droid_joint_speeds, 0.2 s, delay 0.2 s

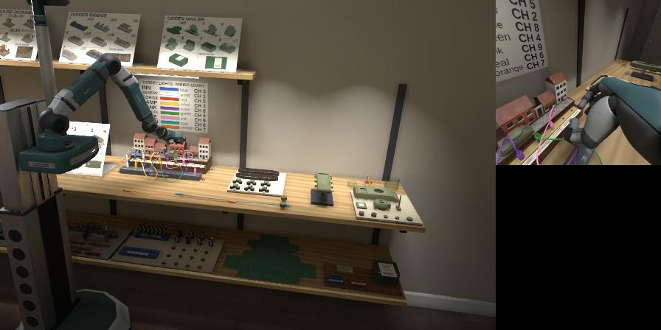R joints -56 44 111 -30 51, 383 546 193, -14 63 -77, 95 30 7, 13, tips 18 27 107, 17 66 108, 7 44 75. Torso joints 787. Base. Camera 1043 -1373 822, -12 93 -35, 99 15 4

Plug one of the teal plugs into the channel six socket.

[-0.01, -0.01, 0.02, -0.01, 0.00, 0.87, 0.000, 0.000, 0.000, 0.000, 0.000, 0.000, 0.000, 0.000, 0.000, 0.000, 0.161, 0.000, 0.00]
